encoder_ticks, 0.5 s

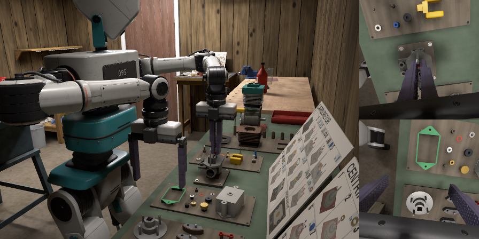R joints 98 54 -97 121 -86 87 -25, 385 -215 97, 0 0 -100, 100 2 0, 128. L joints 95 19 -96 89 -85 86 -19, 473 52 92, 0 0 -100, 100 3 0, 6. Torso joints 386. Base. Camera 732 -863 480, -38 88 -28, 92 39 -3
3161,2666,945,3422,1066,3039,1760,128,3132,2268,957,3060,1082,3026,1828,6,386,0,0,2048

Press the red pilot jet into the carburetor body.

3160,2664,945,3419,1066,3039,1758,128,3120,2266,950,3056,1072,3016,1826,0,386,0,0,2048
